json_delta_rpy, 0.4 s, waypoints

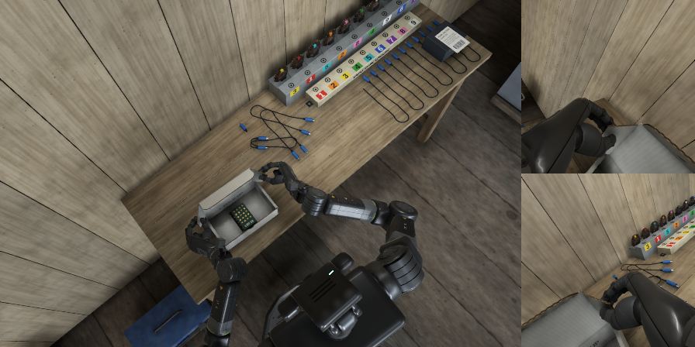R 529 -120 159, 59 67 -45, 75 -66 2, 3, tips 15 38 124, 23 57 125, 7 56 126, -10 43 56, -22 42 51. L 515 145 159, 81 -42 -41, -47 -88 -2, 4, tips 15 -38 124, 25 -56 125, 6 -58 125, -10 -43 56, -22 -41 51. Base. Camera 14 99 1484, 36 -15 -92, -56 -83 -9

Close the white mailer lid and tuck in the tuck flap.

{"right": {"position": {"x": -14.6, "y": -28.5, "z": 12.6}, "rotation": {"roll": -0.3, "pitch": 0.0, "yaw": 7.1}, "grip": 0.46, "thumb": {"thumb_x": 0.0, "thumb_y": -22.5, "thumb_z": 0.1}, "index": {"index_x": -0.1, "index_y": 22.8, "index_z": 0.0}, "middle": {"middle_x": -1.2, "middle_y": 22.0, "middle_z": -0.3}, "ring": {"ring_x": 0.1, "ring_y": -2.5, "ring_z": 7.4}, "little": {"little_x": 0.8, "little_y": -1.9, "little_z": 6.2}}, "left": {"position": {"x": -6.2, "y": 41.1, "z": 12.5}, "rotation": {"roll": 1.2, "pitch": 1.6, "yaw": -29.1}, "grip": 0.49, "thumb": {"thumb_x": 0.0, "thumb_y": 24.3, "thumb_z": 0.3}, "index": {"index_x": -1.1, "index_y": -23.7, "index_z": 0.2}, "middle": {"middle_x": 0.0, "middle_y": -23.1, "middle_z": 0.1}, "ring": {"ring_x": 0.1, "ring_y": 2.5, "ring_z": 7.7}, "little": {"little_x": 0.9, "little_y": 2.2, "little_z": 6.2}}, "base": {"forward": -0.1, "left": -0.1, "turn_left": 0.0}}
